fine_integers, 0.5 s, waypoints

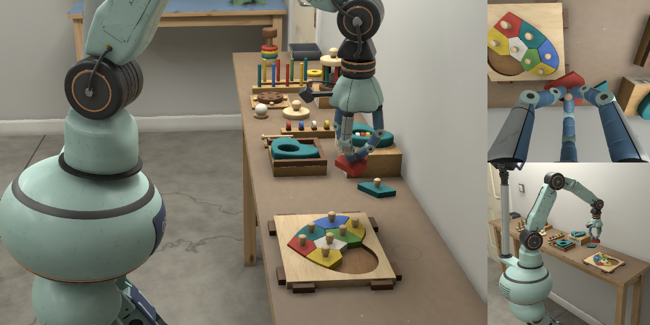R 435 -136 135, 1 1 -100, 53 85 2, 7, tips 0 -12 145, 9 6 145, -10 6 144. Base. Camera 163 -1259 613, 6 92 -40, 100 -7 -1
43470,-13564,13531,8596,30168,248,691,0,-1226,14506,909,583,14468,-973,578,14436,0,0,0

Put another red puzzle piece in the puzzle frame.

42111,-27298,9986,-203,31383,44,1727,0,986,13092,-1705,-1097,12266,1634,-1011,12335,-3,-6,0
